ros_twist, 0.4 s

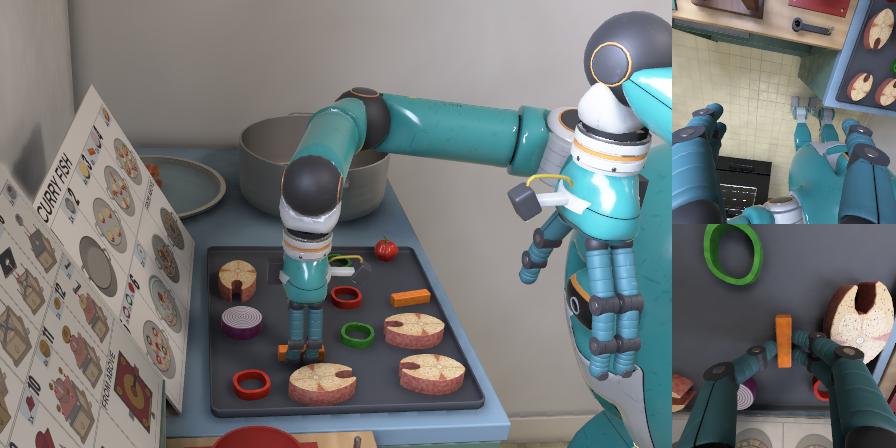R 541 -66 22, 0 -2 -100, 8 100 -2, 13, tips 0 -15 145, 12 15 146, -12 14 146. L 376 244 264, 0 0 -100, 0 -100 0, 126, tips 0 75 145, 12 -74 147, -12 -74 147. Base. Camera 776 783 651, -27 -85 -45, -96 26 8

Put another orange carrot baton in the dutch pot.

right_twist: {linear: {x: -0.009, y: -0.105, z: 0.128}, angular: {x: 0.00, y: 0.00, z: 0.00}}
right_gripper: {position: 0.000}
right_thumb: {thumb_x: 0.000, thumb_y: 0.000, thumb_z: 0.000}
right_index: {index_x: 0.000, index_y: 0.000, index_z: 0.000}
right_middle: {middle_x: 0.000, middle_y: 0.000, middle_z: 0.000}
left_twist: {linear: {x: 0.000, y: 0.000, z: 0.000}, angular: {x: 0.00, y: 0.00, z: 0.00}}
left_gripper: {position: 0.126}
left_thumb: {thumb_x: 0.000, thumb_y: 0.000, thumb_z: 0.000}
left_index: {index_x: 0.000, index_y: 0.000, index_z: 0.000}
left_middle: {middle_x: 0.000, middle_y: 0.000, middle_z: 0.000}
cmd_vel: {linear: {x: 0.000, y: 0.000}, angular: {z: 0.000}}
